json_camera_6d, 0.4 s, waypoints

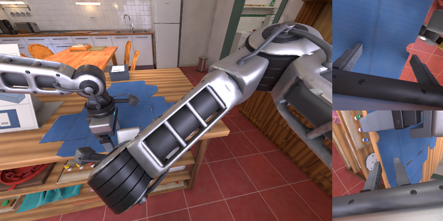R -89 102 360, -15 8 98, -14 -99 6, 26. L -173 93 402, -1 77 64, 20 63 -75, 98. Base. Head 0 38. Camera 333, 0 -79 -61
{"right": {"position": [-0.089, 0.102, 0.360], "rotation": [-0.978, 0.129, -0.164, -0.140, -0.988, 0.059], "gripper": 0.026}, "left": {"position": [-0.173, 0.093, 0.402], "rotation": [0.979, -0.125, 0.163, 0.205, 0.630, -0.749], "gripper": 0.098}, "base": [0.000, 0.000, 0.000], "head": [0.000, 0.662]}

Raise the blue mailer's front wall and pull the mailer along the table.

{"right": {"position": [-0.089, 0.103, 0.363], "rotation": [-0.978, 0.128, -0.166, -0.140, -0.988, 0.061], "gripper": 0.026}, "left": {"position": [-0.174, 0.100, 0.406], "rotation": [0.979, -0.127, 0.162, 0.205, 0.615, -0.761], "gripper": 0.077}, "base": [0.000, 0.000, 0.000], "head": [0.000, 0.662]}
